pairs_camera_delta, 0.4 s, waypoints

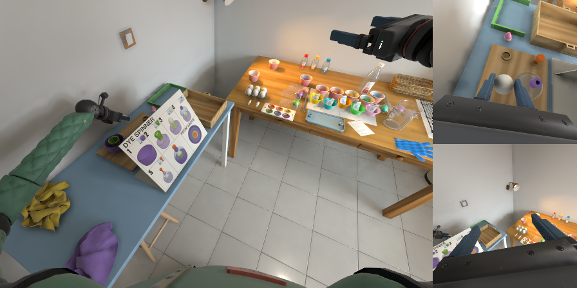R 340 -279 441, -32 -61 72, 93 -35 12, 110. L -501 -144 991, 26 2 96, 92 31 -25, 41. Base. Head 0 50. Camera 802, 0 -64 -77

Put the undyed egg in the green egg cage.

R: position x=+0 y=+0 z=+0 rotation rx=+0.0 ry=+0.0 rz=+0.1 | L: position x=-40 y=+72 z=-56 rotation rx=+0.0 ry=-2.2 rz=-2.8 grip=-5 | base forward=+0 left=+0 turn_left=+0.0
